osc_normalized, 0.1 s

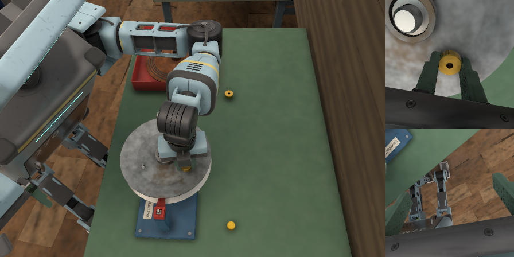R 354 -247 355, 0 0 -100, 0 -100 0, 110. L 480 79 152, 0 0 -100, 82 57 0, 27. Base. Camera 712 -211 882, -31 45 -84, 87 49 -6

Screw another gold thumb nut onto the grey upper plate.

[0.000, 0.000, 0.000, 0.000, 0.000, 0.000, -1.00, 0.000, 0.000, 0.000, 0.000, 0.000, 0.000, 0.24, 0.000, 0.000, 0.000]
